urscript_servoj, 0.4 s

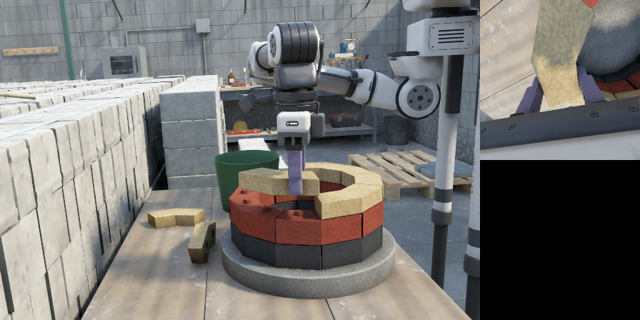R joints -9 104 -83 99 -75 94 111, 500 437 189, 0 0 -100, -4 -100 0, 50. Torso joints 606. Base. Camera 455 1151 389, 19 -96 -22, -98 -18 -5
servoj([-0.1486, 1.8120, -1.4535, 1.7195, -1.3176, 1.6473, 1.9340])
rq_move(139)
set_torso([0.606])
set_base([0.000, 0.000, 0.0000])

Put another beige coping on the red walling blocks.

servoj([-0.1363, 1.7665, -1.4857, 1.7678, -1.3707, 1.6170, 1.9543])
rq_move(169)
set_base([0.000, 0.000, -0.0001])
